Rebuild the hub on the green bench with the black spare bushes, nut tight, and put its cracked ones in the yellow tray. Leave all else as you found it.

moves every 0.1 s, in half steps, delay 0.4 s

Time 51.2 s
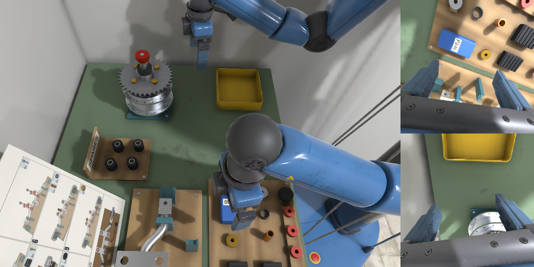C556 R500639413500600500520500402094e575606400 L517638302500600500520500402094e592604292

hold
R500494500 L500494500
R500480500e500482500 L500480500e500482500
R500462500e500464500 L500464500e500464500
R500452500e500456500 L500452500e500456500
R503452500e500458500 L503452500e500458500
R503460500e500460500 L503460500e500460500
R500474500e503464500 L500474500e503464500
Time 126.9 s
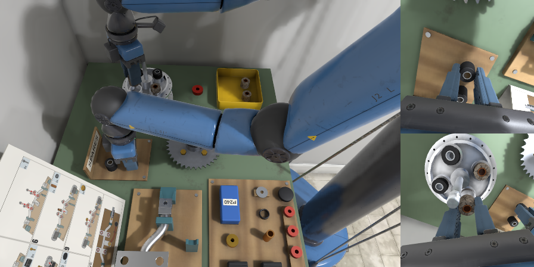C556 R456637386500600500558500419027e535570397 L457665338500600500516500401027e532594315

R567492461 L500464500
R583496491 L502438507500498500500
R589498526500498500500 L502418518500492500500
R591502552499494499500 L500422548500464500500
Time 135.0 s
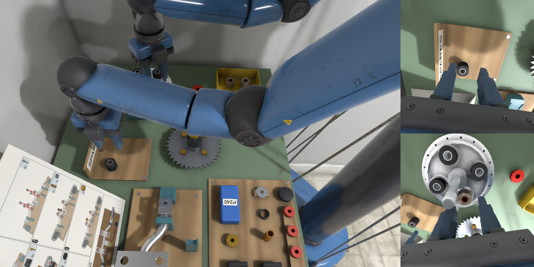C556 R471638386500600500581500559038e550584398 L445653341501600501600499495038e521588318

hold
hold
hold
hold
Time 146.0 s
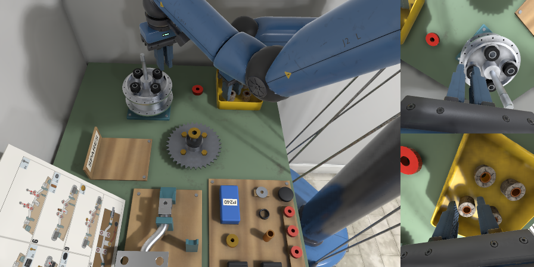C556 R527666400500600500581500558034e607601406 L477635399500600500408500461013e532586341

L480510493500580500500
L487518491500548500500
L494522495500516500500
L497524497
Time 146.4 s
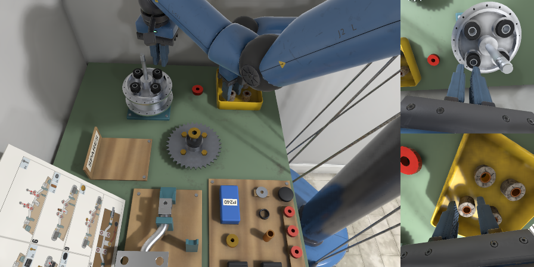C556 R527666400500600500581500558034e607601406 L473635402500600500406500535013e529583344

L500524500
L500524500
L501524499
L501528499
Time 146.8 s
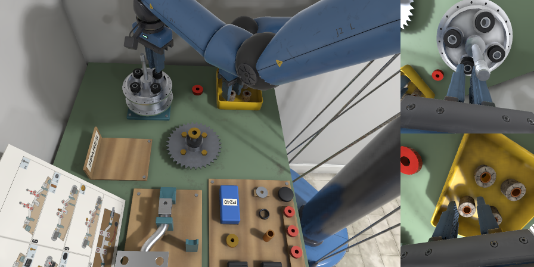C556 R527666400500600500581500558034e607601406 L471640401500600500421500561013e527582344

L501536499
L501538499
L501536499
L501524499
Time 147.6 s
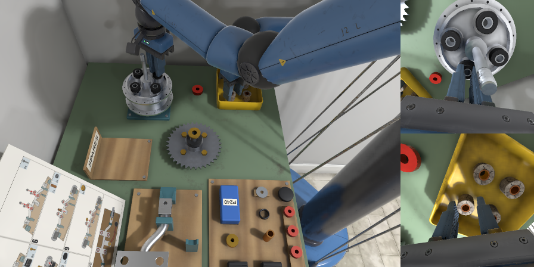C556 R528666400499600500581500558034e607601406 L471643401499600500420499561013e526582344

L501474499500500500524
L501484499
hold
L500500500
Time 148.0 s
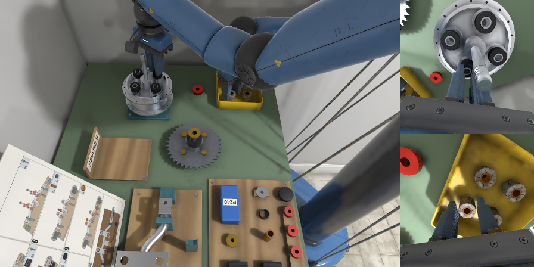C556 R527666401500600500581500558034e607601406 L470641401500600500420500561013e527582344

hold
hold
hold
hold
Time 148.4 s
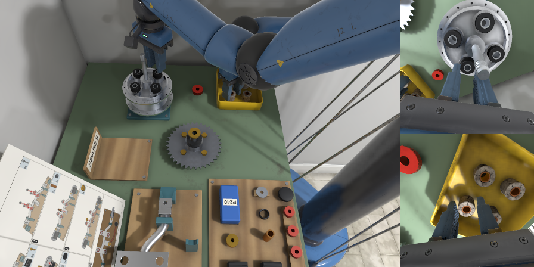C556 R528666400500600500581500558034e607601406 L471639401500600500420500561032e527582344

L505486497501500501500
R500496500 L511476491500500503500
R500484500 L531482474500500506500
R499466499 L550492453500504508500
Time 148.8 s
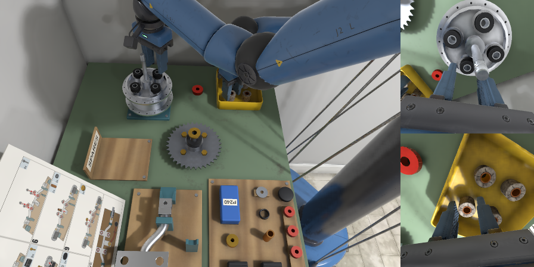C556 R527666400500600500581500558034e607601406 L471639401500600500420500561037e527582344

R497444500 L554498430499522513500
R490430502500498500518 L550502414497546516500
R464450508500488500500 L541510403491568516500
R436480515500474500500 L534518402487582518540
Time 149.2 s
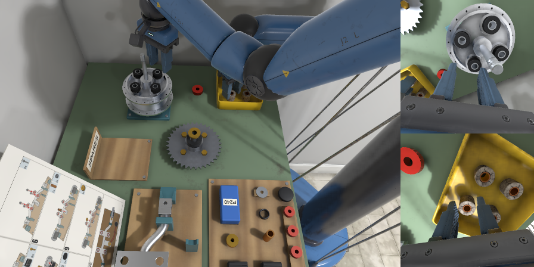C556 R527664400500600500581500558034e607601406 L475635397497600500421497561037e531586341

R415504520501460499500 L530526403485584516540
R404518524501452499500 L530532406484576512540
R416536522500460500500 L538534413486554509540
R440552516500474500500 L544530424492530506540
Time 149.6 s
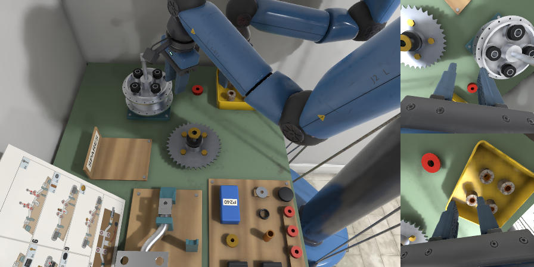C556 R522652402499600500577501564034e603601406 L485636378485599500451492587037e546597325

R469550507 L539520444497514503538
R490538502500498503500 L529512464
R500522500 L515506484
hold
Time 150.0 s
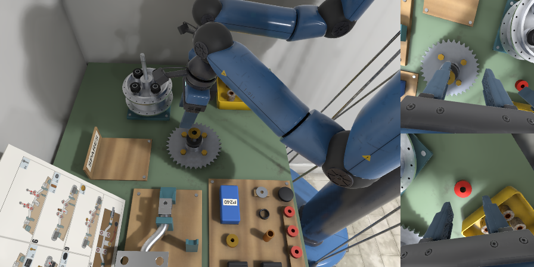C556 R503658406501600500555500584052e585599406 L493643358476597501498499600063e564601307

L499500501
hold
hold
hold
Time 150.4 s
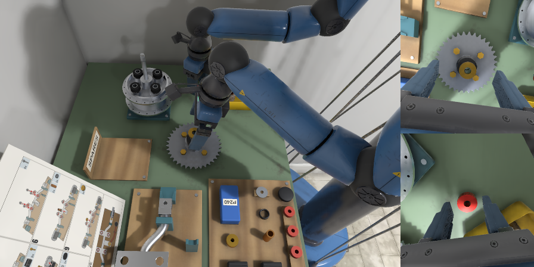C556 R501665407500600500552500585052e580598406 L498645351475597501502499600094e572601299

hold
R500504500 L500510500
R500512500 L499524501
R500516500 L499540501
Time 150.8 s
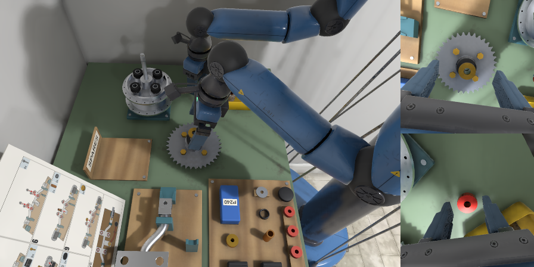C556 R501665407500600500552500585052e580598406 L498645351475597501502499600094e572601299

R500518500 L500550500
R500516500 L500548500
R500514500500500500477 L500540500
L501530501
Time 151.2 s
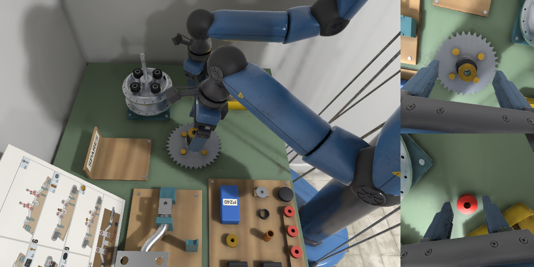C556 R501667407500600500552500585052e580598406 L498649351475597501502500600094e572601299

L501520501
L500510500
hold
hold
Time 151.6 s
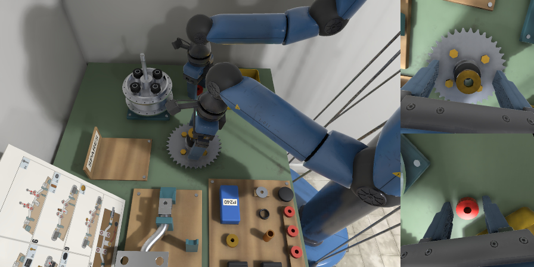C556 R501670407500600500552500585052e580598406 L497659351475597501502500600094e573601299

L500500500500500500460
L500500500499500499460
R500500500500500500492 L500500500500500500460
hold
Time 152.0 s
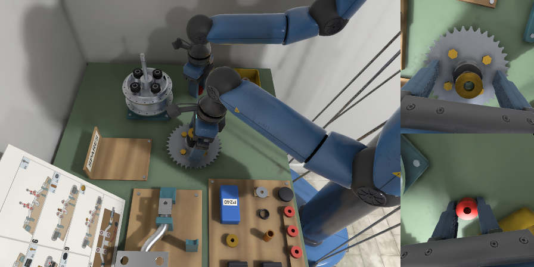C556 R501670407500600500552500585035e580598406 L497661351475597501502499600094e573601299

L501498499500500500460
L500498500500500500465
hold
hold
hold
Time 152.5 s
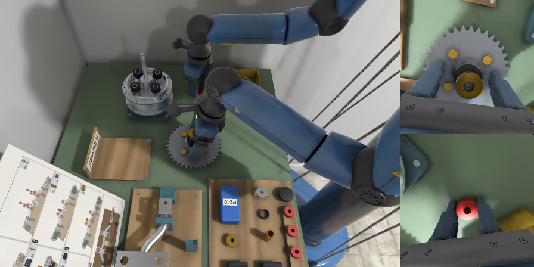C556 R501670407500600500552500585035e580598406 L498661351475597501502500600071e573601299

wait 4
L499502501
hold
hold
R500500500 L499494501
L499486501
L497468503
L493448505
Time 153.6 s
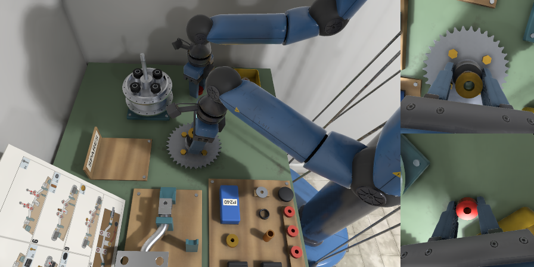C556 R501670407500600500552500585035e580598406 L498661351475597501502500600048e572601299

L488428511
L483420517
L472418523
L462418530
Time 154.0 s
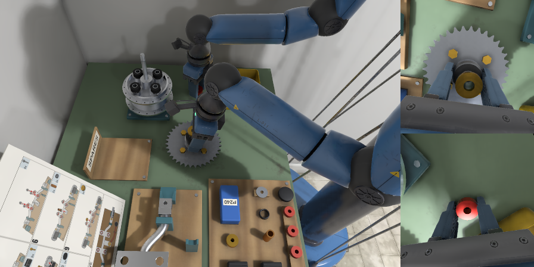C556 R500670407500600500552500585035e580598406 L497657352476597501502500600048e572601299

L455416535
L455418535
L455420535
L455420535
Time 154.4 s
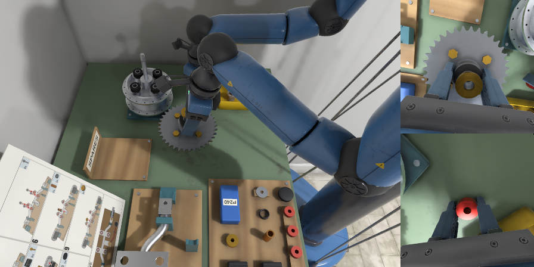C556 R501670407500600500552500585035e580598406 L492642355476597501502500600048e567601303

L454422537499500501500
L456426541
L456436552
L458450565
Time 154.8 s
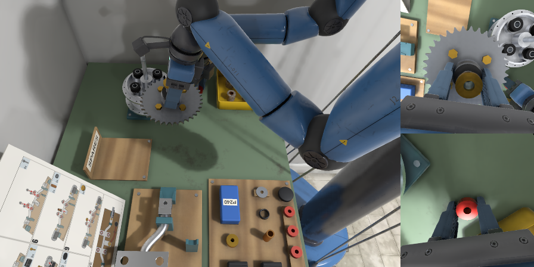C556 R500670407500600500552500585035e580598406 L482625363476597501502500600048e554600314

L462468573
L467482575
L474490568
L481494558
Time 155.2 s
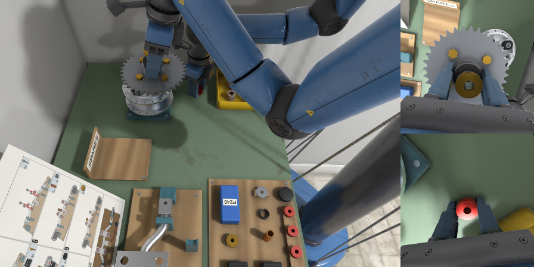C556 R500670407500600500552500585035e580598406 L472612373476597500502501600048e540595326

L487508539
L493518523
L499518510
L503512503
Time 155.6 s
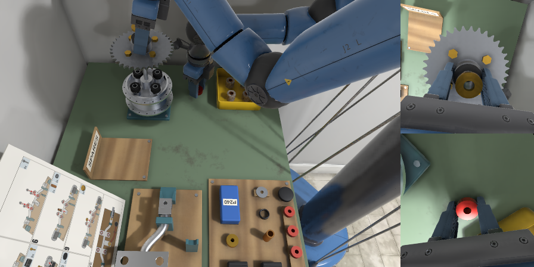C556 R500670407500600500552500585035e580598406 L465609389476597500502501600048e531587338

hold
hold
hold
hold
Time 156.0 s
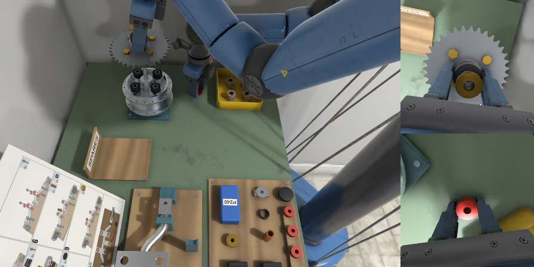C556 R500670407500600500552500585035e580598406 L463614394476597500502500600048e530585341

hold
L504492498
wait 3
L501494499501500501500
L501496499
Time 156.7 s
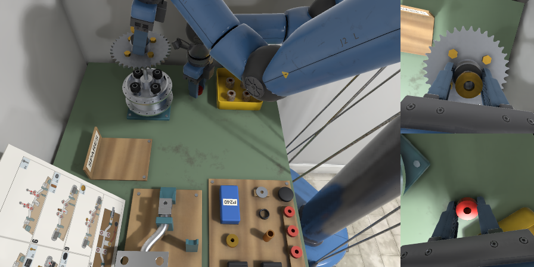C556 R500670407500600500552500585035e580598406 L463615394476597500502500600048e530586341

L504500498504500501500
L504502498
L503504497503500500500
L501502499503500500500
L503504497504500501500
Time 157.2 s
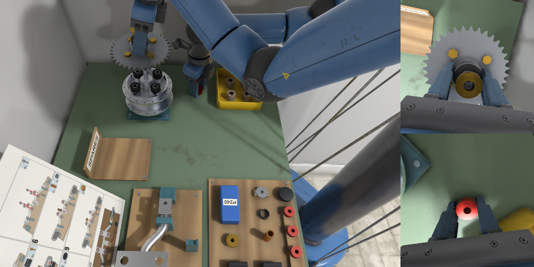C556 R500670407500600500552500585035e580598406 L463615394475597501502499600048e531586340

L503502497
L503502497
L503504497
L503506497
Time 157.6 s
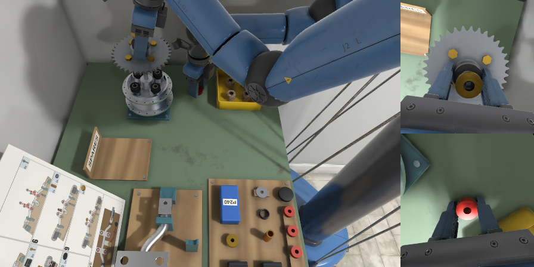C556 R500670407500600500552500585035e580598406 L463618393476597503502497600048e531587339

L503504497
L503502497
hold
hold
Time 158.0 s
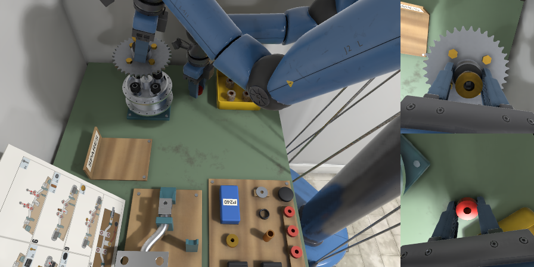C556 R500670407500600500552500585035e580598406 L463620393475597505502495600048e532588337

hold
L501496499494500500500
L503498500492500500500
L503500500494500500500
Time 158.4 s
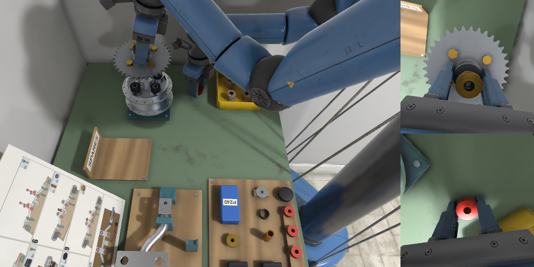C556 R500670407500600500552500585035e580598406 L463622393475597505502495600048e533588337

L503502500497500500500
L503508500
L503514500
L503518500
L503518500
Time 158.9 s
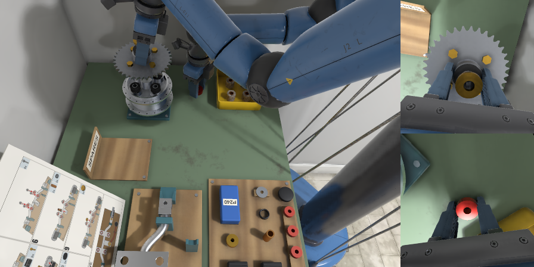C556 R500670407500600500552500585035e580598406 L463623394475597501502499600048e532588338

L503518500
L503518500
L503518500
L503518500
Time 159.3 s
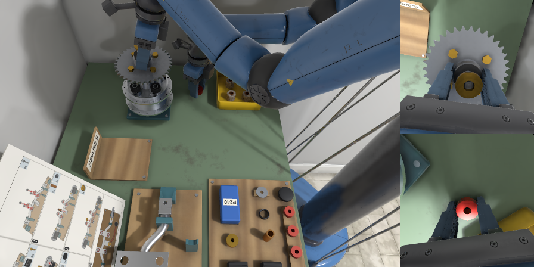C556 R500670407500600500552500585035e580598406 L463627394475597500502500600048e533588338

L503514500
L501512499
L501506499
L503502500
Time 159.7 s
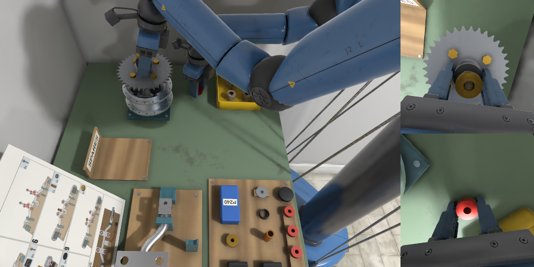C556 R500670407500600500552500585035e580598406 L463633394476597500502500600048e534589337

L503498500
hold
hold
L501502499500500500512
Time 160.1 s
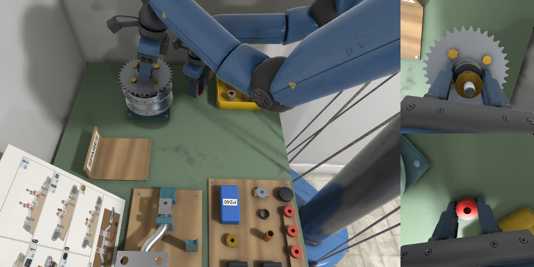C556 R500670407500600500552500585035e580598406 L463638394475597501502500600048e534589337

L501498499
hold
hold
hold
hold
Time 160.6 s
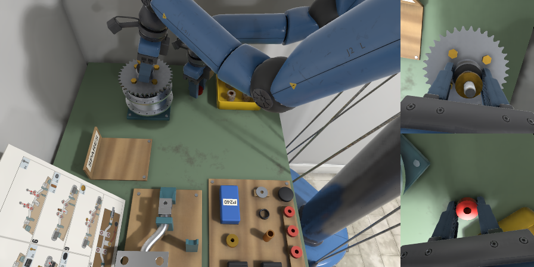C556 R501670407500600500552500585035e580598406 L463638394475597501502500600048e534589337

L501498501
L501492501
L500476500
R500498500 L500456500
R500488500500498500500 L500432500
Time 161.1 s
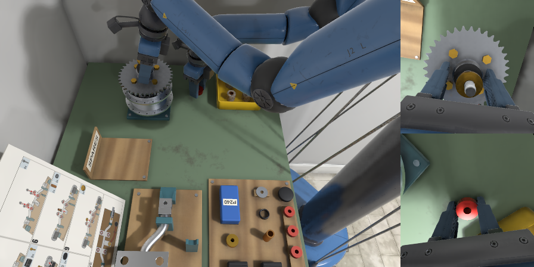C556 R501670407500600500552500585035e580598406 L463638394475597501502500600060e534589337

R500472500 L501418496
R501448501500494500500 L507430477
R500424500500490500500 L516456455
R497406497500488500500 L526480429
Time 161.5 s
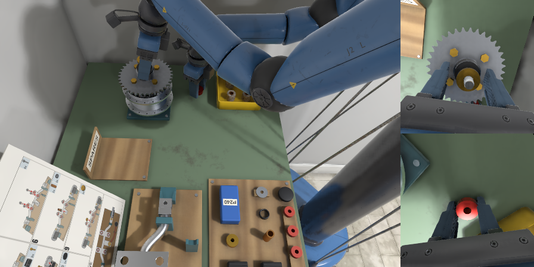C556 R501670407500600500552500585035e580598406 L463632394475597501502500600060e534589337

R490400493501486501500 L532494410
R475400489500484503500 L534504399
R460404485500482506500 L534508399
R448410483500480506500 L533508400
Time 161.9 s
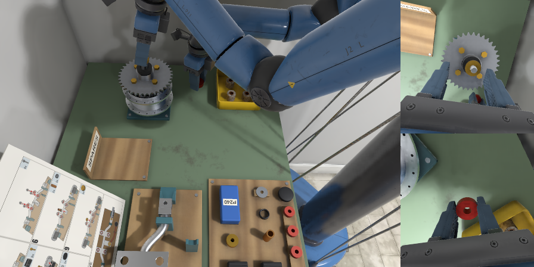C556 R501660407499600500548501588035e581598406 L465618389475597501502500600060e533589336

R441416479500480503500 L534508402
R433424475500482503500 L534508402
R428432473500482503500 L534508402
R420452469500484500500 L534508402
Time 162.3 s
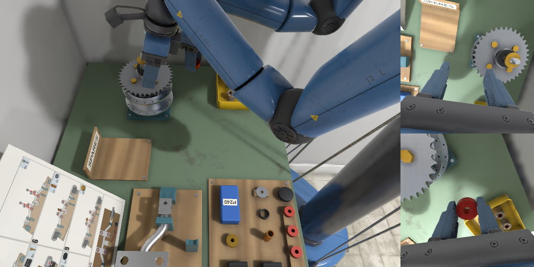C556 R496638405496600500537501593035e576597406 L472618368475597501502499600060e543596323

R415472467500486500500 L532506410
R422490470501490499500 L523504432
R441500479500494497500 L515504457
R467512489500496494500 L506502481
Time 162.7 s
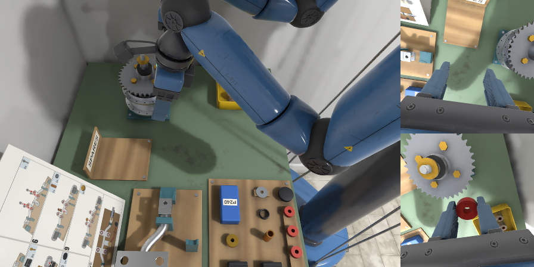C556 R483623401494600500525502597035e560590404 L478619349475597501502499600060e555600311

R490520496 L503500497
R500518500500500497500
R501516501
R500512500
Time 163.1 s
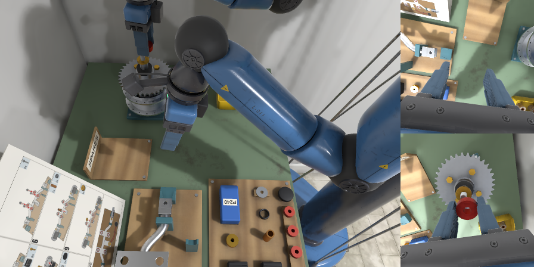C556 R465618394497600500515501599035e544579401 L484621331475597501502499600060e565601305

R501512499
hold
hold
hold
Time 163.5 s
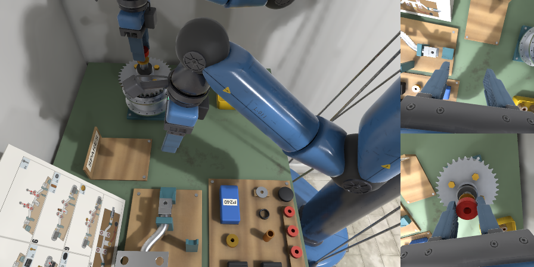C556 R463622394499600499515501599035e542577401 L485621331475597501502500600060e565601305

hold
hold
L497500500
hold
L500500500
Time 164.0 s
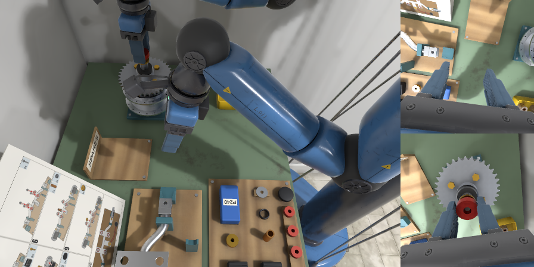C556 R463623393499600500515500599035e542578401 L485621331475597501502500600060e565601305

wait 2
R500504500500550500500 L500500500
R500504500500600500500
R500504500500618500500
R500504500500618500500
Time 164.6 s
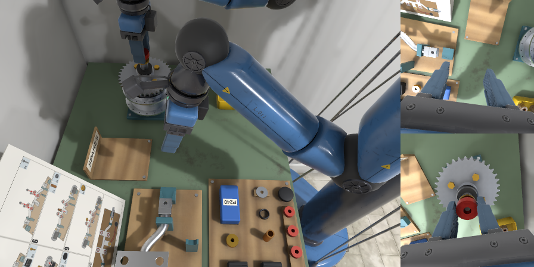C556 R463623393499600500515500599035e542578401 L484621331475597501502500600060e565601305

R500504500500618500500
R500504500500618500500
R500504500499620501500
R500504500499620501500
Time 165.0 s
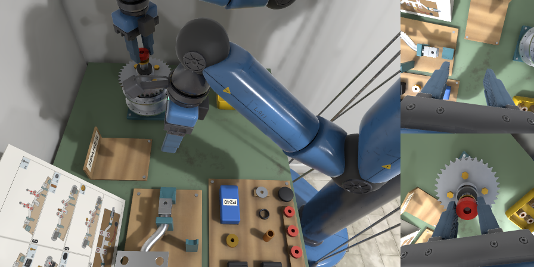C556 R463623393500600500575500566035e542578401 L484621331475597501502500600060e565601305

R500504500500620500500
R500504500500620500500
R500504500500618500500
R500504500500618500500
